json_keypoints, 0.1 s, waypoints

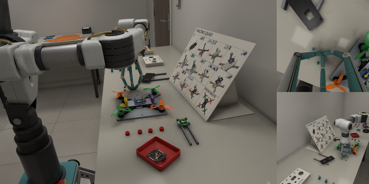R 512 89 11, 0 -3 -100, 1 -100 3, 4, tips 0 -8 198, 8 4 199, -7 4 199. Base. Camera 468 -860 428, 7 90 -42, 99 -11 -8
{"arm": {"points": [511.9, 93.4, 131.0, 512.2, 101.2, 10.7, 512.4, 77.3, 11.5], "thumb": [0.0, -8.1, 198.5], "index": [7.8, 4.3, 198.9], "middle": [-7.0, 4.1, 198.8]}, "base": [0.0, 0.0, 0.000]}

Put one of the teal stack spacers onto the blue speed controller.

{"arm": {"points": [512.0, 93.4, 130.5, 512.2, 99.2, 10.2, 512.4, 79.2, 10.9], "thumb": [0.0, -3.0, 196.6], "index": [0.4, 0.6, 196.1], "middle": [0.1, 0.4, 196.0]}, "base": [0.0, 0.2, 0.000]}
